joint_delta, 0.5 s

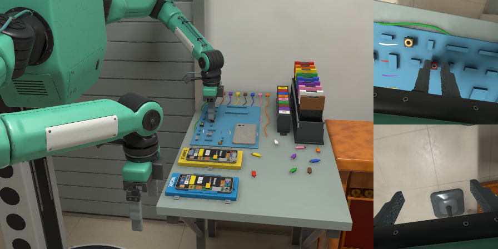R joints 63 79 -79 132 -104 82 -127, 395 -359 149, 0 0 -100, 0 100 0, 110. L joints 69 74 -101 116 70 -65 46, 433 401 34, 0 -1 -100, 1 100 -1, 17. Torso joints 693. Base. Camera 626 -1063 666, -18 89 -41, 98 18 -3

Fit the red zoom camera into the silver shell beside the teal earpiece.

L499497501500499499508500 B500500500
